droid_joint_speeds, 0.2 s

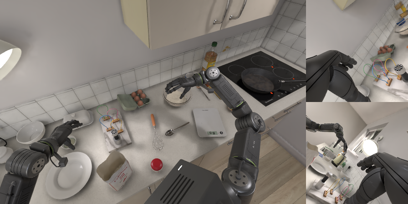R joints 72 64 -45 85 145 -73 -56, 510 -244 292, 13 65 -75, 15 74 66, 81, tips 13 -10 103, 18 89 104, 3 90 105, -11 90 102, -24 88 86. L joints 84 70 -51 113 93 -63 10, 511 237 292, 30 -22 -93, -76 54 -37, 81, tips 13 10 103, 18 -89 104, 3 -90 105, -11 -90 102, -24 -88 86. Torso joints 680. Base. Camera 89 77 836, 60 -28 -75, -46 -89 -4

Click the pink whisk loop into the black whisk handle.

[0.00, 0.00, 0.00, 0.00, 0.00, 0.00, 0.00, 0.00, 0.000, 0.000, 0.000, 0.000, 0.000, 0.000, 0.000, 0.000, 0.000, 0.000, 0.000, 0.000, 0.000, 0.000, 0.000, 0.00, 0.00, 0.00, 0.00, 0.00, 0.00, 0.00, 0.00, 0.000, 0.000, 0.000, 0.000, 0.000, 0.000, 0.000, 0.000, 0.000, 0.000, 0.000, 0.000, 0.000, 0.000, 0.000, 0.000, 0.017, 0.276, 0.00]
